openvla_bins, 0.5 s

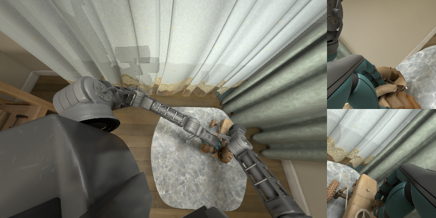R 428 144 694, 17 33 93, 62 -76 16, 10, tips 14 33 124, 23 59 126, 6 57 125, -10 44 56. L 295 227 685, 33 50 80, -82 -25 50, 45, tips 15 -16 124, 21 -74 126, 4 -77 125, -13 -75 122. Base. Camera 1370, 0 -36 -93

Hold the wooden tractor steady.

132 130 127 149 88 146 0 128 128 128 128 128 128 128 128 128 128 128 128 128 128 128 128 128 128 80 128 128 128 128 128 128 128 128 128 128 128 128 128 128 128
